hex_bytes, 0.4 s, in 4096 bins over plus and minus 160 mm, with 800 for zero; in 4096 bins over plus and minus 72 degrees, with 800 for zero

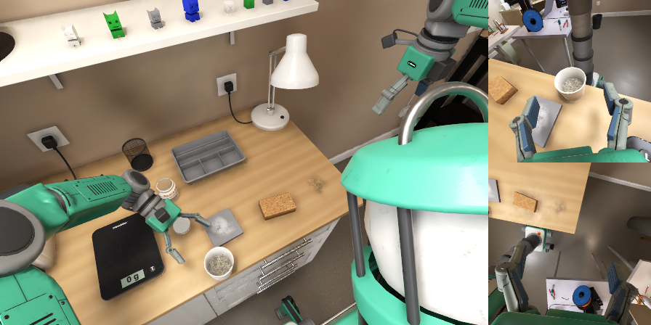R 353 371 462, 0 100 0, 89 0 45, 116. L -129 649 245, 73 54 -43, -51 0 -86, 98. Base. Camera 1655, 0 79 62, 100 0 0

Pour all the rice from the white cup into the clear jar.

8048068048008008000006F681B98281C8377FA27B800800800
